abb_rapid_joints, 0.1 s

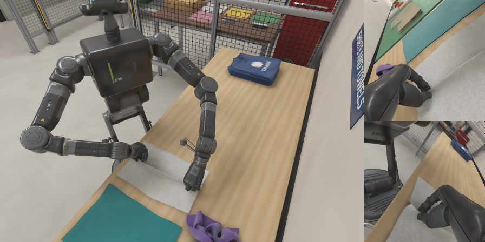R joints 62 43 -89 104 100 -59 -69, 320 -95 828, 0 0 -100, -49 87 0, 0, tips 16 37 125, 22 52 126, 9 52 126, -12 48 122, -28 49 110. L joints 66 20 -81 57 90 -45 -33, 584 51 827, -1 0 -100, -49 87 0, 0, tips 17 -38 125, 22 -53 126, 8 -52 125, -13 -47 122, -28 -49 110. Torso joints 342. Base. Camera 986 -229 1761, -60 35 -72, 51 86 0
T_ROB_R: MoveAbsJ [61.9,43.1,-89.5,103.7,99.8,-59.0,-69.3], vmax, fine, tool0;
T_ROB_R: g_MoveTo 0.0;
T_ROB_R: Set_thumb [16.4,37.0,125.2];
T_ROB_R: Set_index [21.6,51.6,126.1];
T_ROB_R: Set_middle [8.8,52.4,126.3];
T_ROB_R: Set_ring [-12.3,48.0,121.8];
T_ROB_R: Set_little [-28.0,48.8,109.6];
T_ROB_L: MoveAbsJ [65.9,19.7,-80.8,57.1,90.0,-45.1,-33.3], vmax, fine, tool0;
T_ROB_L: g_MoveTo 0.0;
T_ROB_L: Set_thumb [17.3,-37.9,125.0];
T_ROB_L: Set_index [22.1,-52.8,126.4];
T_ROB_L: Set_middle [8.4,-51.9,125.5];
T_ROB_L: Set_ring [-12.6,-46.7,122.0];
T_ROB_L: Set_little [-28.0,-49.1,109.6];
Set_torso [342.3];
Set_base [0.0,0.0,0.0];

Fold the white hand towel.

T_ROB_R: MoveAbsJ [63.9,44.4,-88.2,106.6,100.8,-61.0,-67.0], vmax, fine, tool0;
T_ROB_R: Set_thumb [21.8,82.8,97.6];
T_ROB_R: Set_index [18.4,25.1,112.2];
T_ROB_R: Set_middle [4.7,38.1,118.4];
T_ROB_R: Set_ring [-12.2,47.2,121.5];
T_ROB_R: Set_little [-27.5,49.6,109.5];
T_ROB_L: MoveAbsJ [68.0,21.1,-80.5,60.2,89.2,-47.0,-30.5], vmax, fine, tool0;
T_ROB_L: Set_thumb [21.4,-83.6,97.9];
T_ROB_L: Set_index [17.8,-23.8,111.4];
T_ROB_L: Set_middle [5.3,-39.1,118.8];
T_ROB_L: Set_ring [-12.6,-46.6,122.0];
T_ROB_L: Set_little [-27.9,-49.0,109.6];
Set_base [-0.1,-0.2,0.0];
